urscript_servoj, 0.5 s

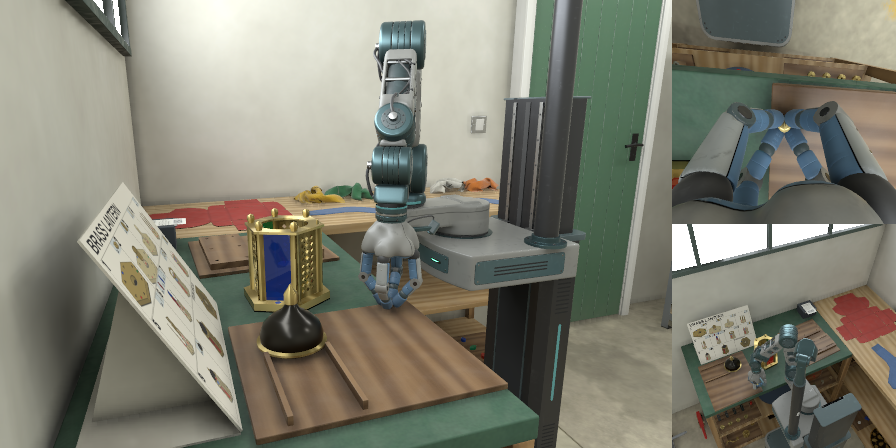R joints -3 -57 3 147 0 31 10, 337 205 28, 0 0 -100, 64 77 0, 9, tips 0 -14 157, 14 0 156, 0 15 157, -14 0 156. Torso joints 585. Base. Camera 693 1013 394, -28 -93 -24, -96 30 -1
servoj([-0.0590, -0.9981, 0.0453, 2.5602, 0.0053, 0.5377, 0.1730])
rq_move(240)
set_thumb([0.000, -0.014, 0.157])
set_index([0.014, 0.000, 0.156])
set_middle([0.000, 0.015, 0.157])
set_ring([-0.014, 0.000, 0.156])
set_torso([0.585])
set_base([0.000, 0.000, 0.0000])

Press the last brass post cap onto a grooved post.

servoj([0.1164, -1.2003, -0.0554, 2.4092, 0.0073, 0.7899, 0.1974])
rq_move(255)
set_thumb([0.000, -0.001, 0.150])
set_index([-0.004, 0.000, 0.146])
set_middle([0.000, -0.007, 0.144])
set_ring([0.005, 0.000, 0.144])
set_base([0.000, 0.000, 0.0002])
